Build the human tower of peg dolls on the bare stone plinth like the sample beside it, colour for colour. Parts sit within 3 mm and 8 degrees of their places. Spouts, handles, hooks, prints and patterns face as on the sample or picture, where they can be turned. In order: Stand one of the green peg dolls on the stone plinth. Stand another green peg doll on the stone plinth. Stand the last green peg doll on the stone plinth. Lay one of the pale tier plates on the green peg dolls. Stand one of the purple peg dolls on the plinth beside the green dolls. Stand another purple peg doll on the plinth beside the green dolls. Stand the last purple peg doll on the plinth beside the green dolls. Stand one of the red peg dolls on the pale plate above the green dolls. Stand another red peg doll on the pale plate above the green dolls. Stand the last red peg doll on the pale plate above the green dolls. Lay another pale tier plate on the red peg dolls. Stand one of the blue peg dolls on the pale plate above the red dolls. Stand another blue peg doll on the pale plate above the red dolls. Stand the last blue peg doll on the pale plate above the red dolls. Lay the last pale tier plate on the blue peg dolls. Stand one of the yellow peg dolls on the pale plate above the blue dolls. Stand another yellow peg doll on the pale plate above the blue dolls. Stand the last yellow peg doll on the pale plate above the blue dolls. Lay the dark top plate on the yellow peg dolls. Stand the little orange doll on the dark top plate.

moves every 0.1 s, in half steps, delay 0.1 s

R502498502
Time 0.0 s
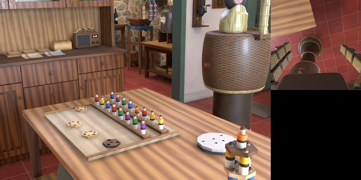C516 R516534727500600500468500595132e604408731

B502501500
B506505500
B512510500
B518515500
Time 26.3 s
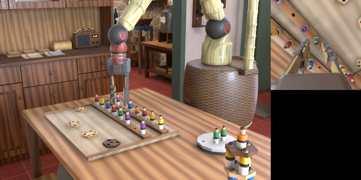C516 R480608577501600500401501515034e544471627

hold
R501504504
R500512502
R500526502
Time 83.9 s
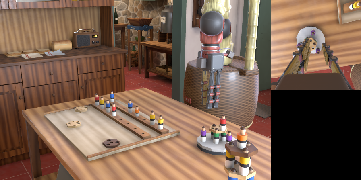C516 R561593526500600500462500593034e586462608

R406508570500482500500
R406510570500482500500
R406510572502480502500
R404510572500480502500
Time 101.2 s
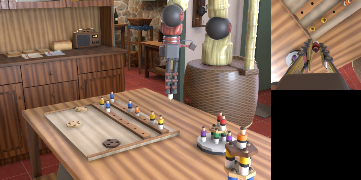C516 R534588550499600501506499600018e576455623

R589490425500518498500
R587490423498518498500
R585490424498516498500
R578494431498514498500
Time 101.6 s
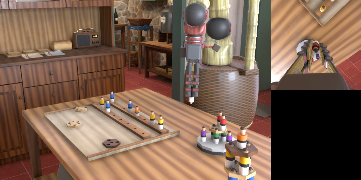C516 R552587534498600501519499598018e583458615

R566496444500510498500
R545498462500506498500
R528500478
R513500493
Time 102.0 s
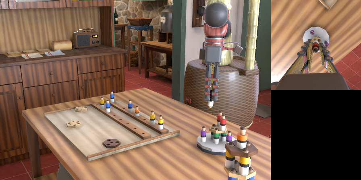C516 R565587522499600501527499596018e589461608

R504498501498500500500
hold
hold
R502508502
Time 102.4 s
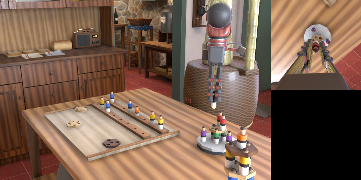C516 R567587520499600500527500596018e589461607

R502522502
R500544502
R500558502
R501566504
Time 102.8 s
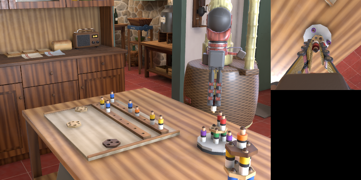C516 R567592520499600501527500596018e589464605

R501558504
R501542504
R501524504
R503512504
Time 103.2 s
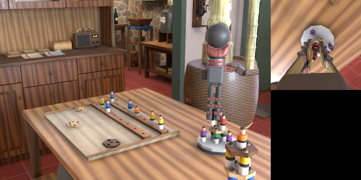C516 R567605520499600501527500596018e587470600

R503510504
hold
hold
hold
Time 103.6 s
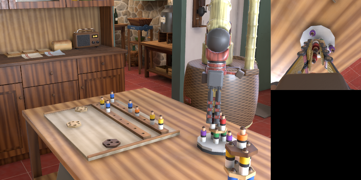C516 R567607520499600500527500596018e587471599

hold
hold
hold
R501496504
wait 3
R501496504500500500510
hold
R503496504
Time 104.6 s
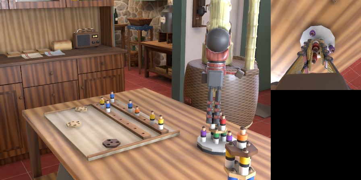C516 R567607520499600500527500596018e587471599

hold
hold
hold
R500490502
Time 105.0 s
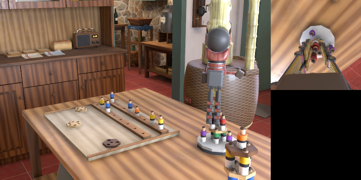C516 R567607521499600500527500596028e587471599

R500480502
R500462502
R501446504
R491442506500500500540
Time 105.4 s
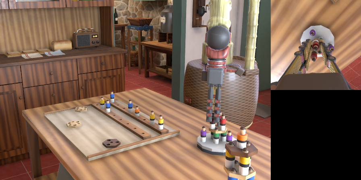C516 R567604520499600500527500596028e588469600

R472450512500500500540
R445468523500500500540
R418482531500498500540
R404494538502498500540
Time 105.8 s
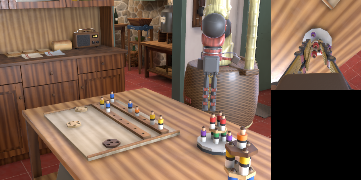C516 R561595522499600500527500596028e586464605

R396502541500498500540
R394508544500498500540
R394512544500498500540
R394514542500498502540
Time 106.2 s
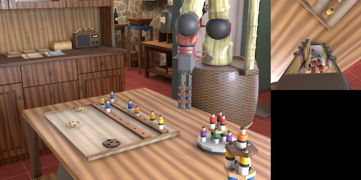C516 R540595530500600500525500597034e576465608

R394516540500496502500
R394516540
R394516542500498502500
R394516542498498502500
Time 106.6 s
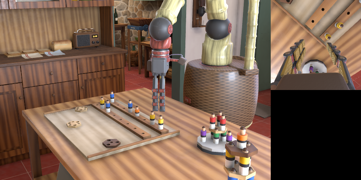C516 R518599538500600500523499597068e564469610

R396516541498496502500
R394516542
R394516542500496502500
R394516542
